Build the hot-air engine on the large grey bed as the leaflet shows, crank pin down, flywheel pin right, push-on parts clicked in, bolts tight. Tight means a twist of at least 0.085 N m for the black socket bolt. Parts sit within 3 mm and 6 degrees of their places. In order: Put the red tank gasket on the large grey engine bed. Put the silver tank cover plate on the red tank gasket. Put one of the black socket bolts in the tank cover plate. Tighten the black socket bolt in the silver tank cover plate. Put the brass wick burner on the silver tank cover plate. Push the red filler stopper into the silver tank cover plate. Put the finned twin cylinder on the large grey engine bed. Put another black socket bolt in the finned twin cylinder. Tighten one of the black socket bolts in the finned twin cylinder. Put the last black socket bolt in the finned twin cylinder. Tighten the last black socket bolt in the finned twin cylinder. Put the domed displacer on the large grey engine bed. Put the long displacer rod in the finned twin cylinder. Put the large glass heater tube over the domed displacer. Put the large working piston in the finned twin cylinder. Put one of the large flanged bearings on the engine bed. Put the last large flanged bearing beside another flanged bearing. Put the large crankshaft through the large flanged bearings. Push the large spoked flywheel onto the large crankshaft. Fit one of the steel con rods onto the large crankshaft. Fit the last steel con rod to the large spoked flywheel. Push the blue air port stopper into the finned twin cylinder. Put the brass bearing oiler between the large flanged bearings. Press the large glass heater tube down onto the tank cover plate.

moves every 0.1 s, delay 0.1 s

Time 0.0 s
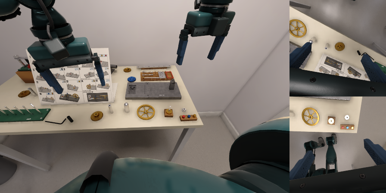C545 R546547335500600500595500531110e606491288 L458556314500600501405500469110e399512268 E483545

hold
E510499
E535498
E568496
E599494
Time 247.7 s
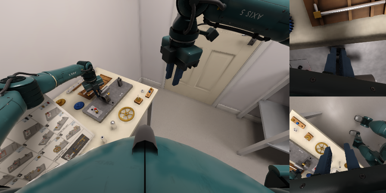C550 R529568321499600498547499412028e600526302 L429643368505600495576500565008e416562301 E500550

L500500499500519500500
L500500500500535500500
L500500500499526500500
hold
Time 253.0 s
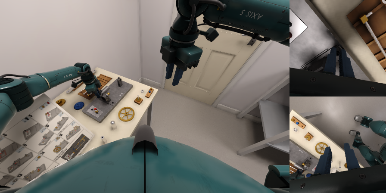C550 R529568321499600498547499412028e600526302 L429643368507600501481500598008e410561298 E500550

L500499500500537500500
L500499500500545500500
L501499500500543500500
L501500500500527500500
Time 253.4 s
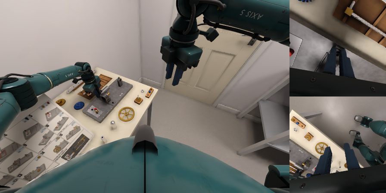C550 R529568321499600498547499412028e600526302 L429643368507600498527500596009e413562300 E500550

hold
L500500499500502500500
hold
L500500499500504500500
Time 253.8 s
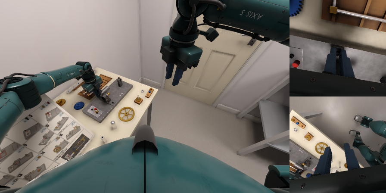C550 R529568321499600498547499412028e600526302 L429643368506600496549500587009e414562301 E500550

L500500500500520500500
L500500500500533500500
L500500500500524500500
L500500500500509500500
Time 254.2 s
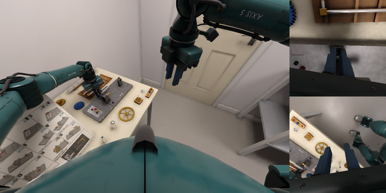C550 R529568321499600498547499412028e600526302 L429643368505600495570500571009e416562301 E500550

hold
hold
L500500500500519500500
L500500500500535500500
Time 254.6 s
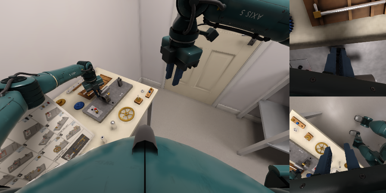C550 R529568321499600498547499412028e600526302 L429643368505600494576500565008e416562302 E500550

L500500500500525500500
L500500500500510500500
hold
hold
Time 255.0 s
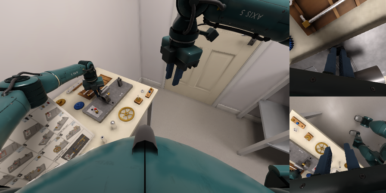C550 R529568321499600498547499412028e600526302 L429643369503600493594500535008e418562302 E500550

L499500499500480500510
L499500499500461500505
L500500500500455500500
L500500500500455500500
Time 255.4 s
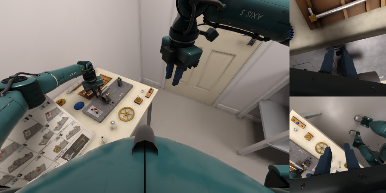C550 R529568321499600498547499412028e600526302 L429643368505600494579500561017e416562302 E500550

L500500499500455500500
L500500499500455500500
L499500499499455500500
L500500499499461500487
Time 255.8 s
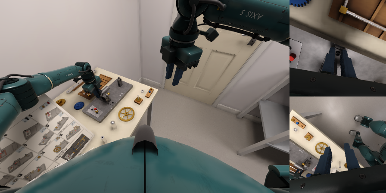C550 R529568321499600498547499412028e600526302 L429643368507600499522500598013e412562299 E500550

L500500500500493500500
L500500500500528500500
L500500500500543500500
L501500500500545500500
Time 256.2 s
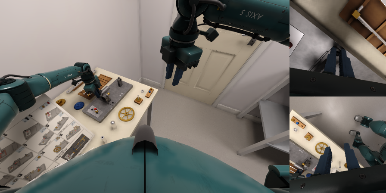C550 R529568321499600498547499412028e600526302 L429643368507600499510500599008e412562299 E500550

L501500500500546500500
L501501500500547500500
L500501500500547500500
L500501500500539500510
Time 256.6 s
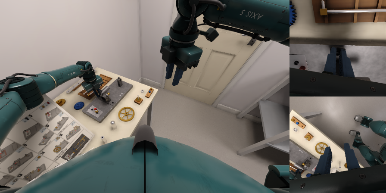C550 R529568321499600498547499412028e600526302 L429643368505600495572500569008e416562301 E500550

L499501500500506500506
L500500500500472500500
L500499500500457500500
L500500499500454500500
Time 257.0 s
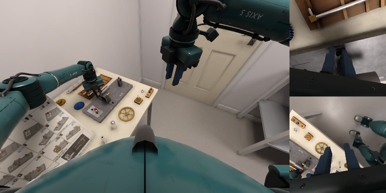C550 R529568321499600498547499412028e600526302 L429643368504600494580501560014e417562302 E500550

L499500499500454500500e489496496
L499500499500455500500
L500499500500454500500
L501500500500457500486
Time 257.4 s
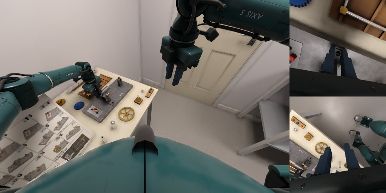C550 R529568321499600498547499412028e600526302 L428643368507600498522500597014e412561300 E500550

L500500499500474500500
hold
hold
L500500500499503500500
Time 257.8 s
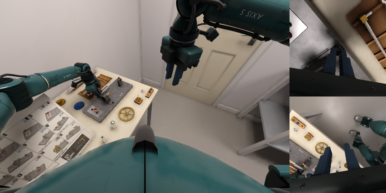C550 R529568321499600498547499412028e600526302 L429643368507600502482499598009e410561298 E500550

L500500500500519500500
L500500500500536500500
L500500500500544500500
L500500500500543500500
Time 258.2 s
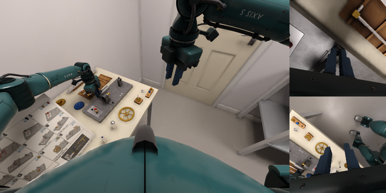C550 R529568321499600498547499412028e600526302 L429643368507600499510500599008e412561299 E500550

L500501500500527500500
L500501499500510500500
hold
hold
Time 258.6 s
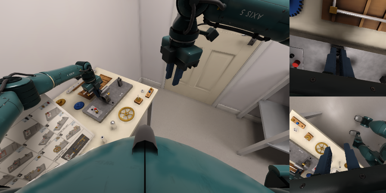C550 R529568321499600498547499412028e600526302 L429643368506600497549500587008e414562301 E500550

L500501499500519500500
L500501500500535500500
L500501500500525500500
L499501500500509500500
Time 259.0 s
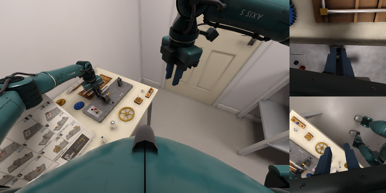C550 R529568321499600498547499412028e600526302 L429643368505600495570500571008e416562301 E500550

hold
hold
L500501500500519500500
L500501500500535500500
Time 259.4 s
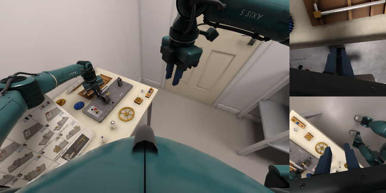C550 R529568321499600498547499412028e600526302 L429643368505600494576500565008e416562302 E500550

L500501500500526500500
hold
hold
hold
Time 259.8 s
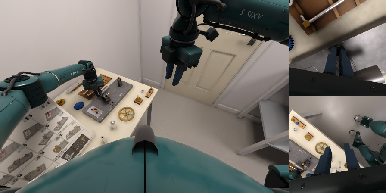C550 R529568321499600498547499412028e600526302 L429643369503600493593500536007e418562302 E500550

L499501500500481500510
L499501499500462500506
L499501499500455500500
L500499500500454500500
